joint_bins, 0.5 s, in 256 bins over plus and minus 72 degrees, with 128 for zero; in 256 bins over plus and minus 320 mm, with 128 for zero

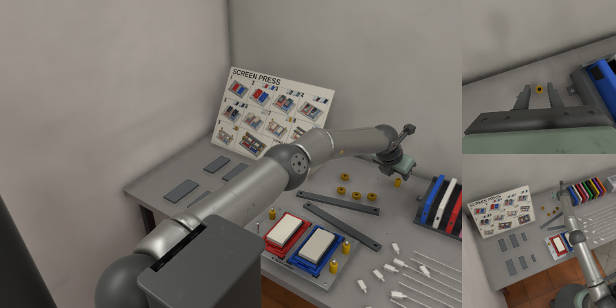R joints 92 82 -36 30 42 37 -8, -125 -851 52, -15 -58 -80, -97 25 0, 34. Torso joints 526. Camera -318 177 757, 54 -64 -55, -79 -62 -5

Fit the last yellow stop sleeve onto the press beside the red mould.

130 134 127 120 127 128 132 79 128
